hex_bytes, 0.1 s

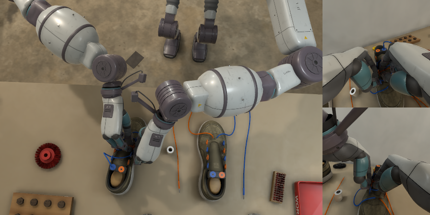R -119 925 137, 29 83 -47, -34 -38 -86, 0, tips 20 49 153, 24 69 155, 9 55 80. L -89 941 127, -35 93 5, 10 -1 99, 0, tips 24 -49 134, 28 -65 136, 9 -55 88. Base. Camera 1023, -1 96 27, 100 1 0

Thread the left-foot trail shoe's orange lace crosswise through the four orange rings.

800800800800800800FFF80078D8197F386881B80080080D800800800800800800FFF8037DD7EF8038127EF8008007E3800800800
